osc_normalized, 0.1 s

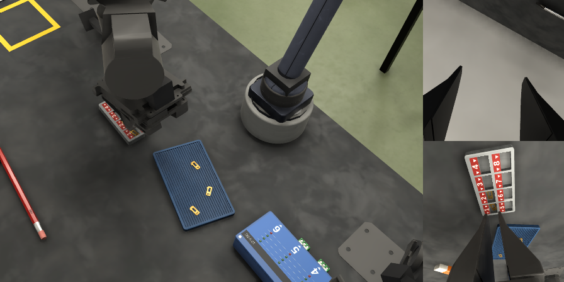R 184 -104 883, -1 24 -97, -100 1 2, 13. L 285 269 997, 84 -31 -44, 17 92 -35, 75. Camera 437 245 1457, -45 -36 -82, -73 67 10

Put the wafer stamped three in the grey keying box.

[0.010, 0.097, 0.044, 0.081, -0.009, 0.016, 0.64, 0.000, 0.000, 0.000, 0.000, 0.000, 0.000, -1.00]
